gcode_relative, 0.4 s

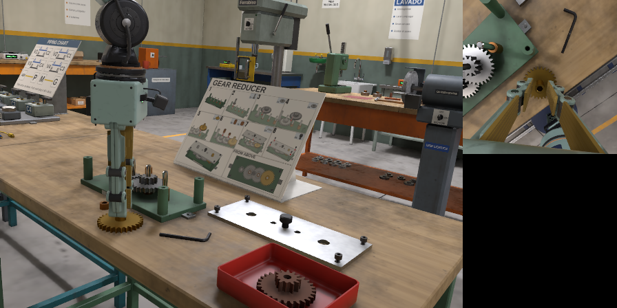R 490 -214 50, 0 0 -100, -73 -68 0, 35. Base. Camera 37 -883 356, 74 63 -24, 66 -75 7

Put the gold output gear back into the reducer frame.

G91 G1 X0.1 Y-0.1 Z-0.5 A0.0 B0.0 C0.0 S0.5
